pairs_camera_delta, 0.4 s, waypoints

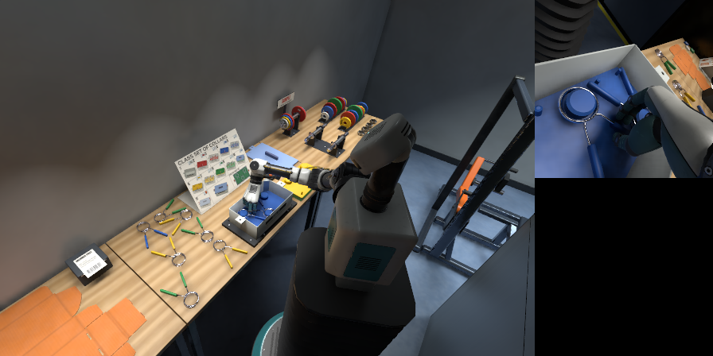R -66 158 1416, -6 77 63, -26 60 -76, 20, tips 15 30 124, 24 64 125, 7 64 125, -10 41 64, -21 39 60. Base. Camera 1099, 5 -75 -65

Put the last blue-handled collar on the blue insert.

position x=-8 y=-76 z=-64 rotation rx=-0.5 ry=+2.6 rz=+2.7 grip=+1 thumb thumb_x=+0 thumb_y=+0 thumb_z=+0 index index_x=+0 index_y=+0 index_z=+0 middle middle_x=+0 middle_y=+0 middle_z=+0 ring ring_x=+0 ring_y=+0 ring_z=+1 little little_x=+1 little_y=+0 little_z=+0 | base forward=+0 left=+0 turn_left=+0.0
